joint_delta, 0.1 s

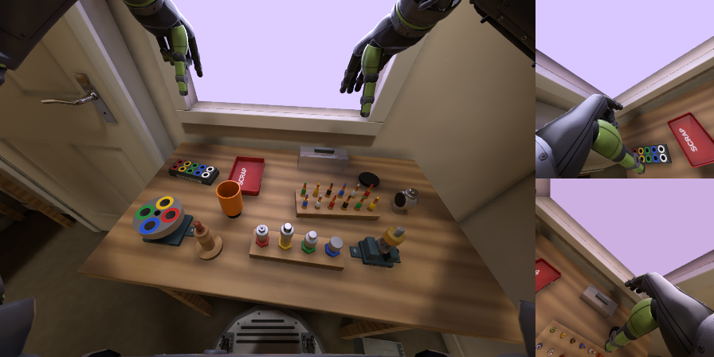R joints 118 43 -77 100 -95 98 -125, 482 -181 263, 0 0 -100, 100 0 0, 96, tips 15 -12 123, 21 106 124, 4 106 125, -13 107 122, -28 104 102. L joints 117 35 -76 85 81 -97 48, 532 167 282, 0 0 -100, -100 0 0, 72, tips 15 12 123, 16 -105 124, 6 -44 79, -10 -40 69, -22 -38 66. Torso joints 262. Camera 103 0 412, 70 0 -72, 0 -100 0

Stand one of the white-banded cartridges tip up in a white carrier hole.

L500500500500500500500499t500500500i499501500m501502496r500500497l501499493
